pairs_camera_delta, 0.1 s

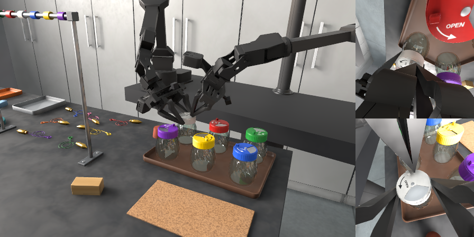R 22 1 744, 62 78 -11, -52 31 -80, 51. L 42 -17 717, -54 65 54, -28 46 -84, 0. Camera 363, 2 -92 -39

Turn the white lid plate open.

R: position x=+0 y=+0 z=+0 grip=-10 | L: position x=+3 y=-1 z=+3 rotation rx=+8.4 ry=-10.9 rz=-8.0
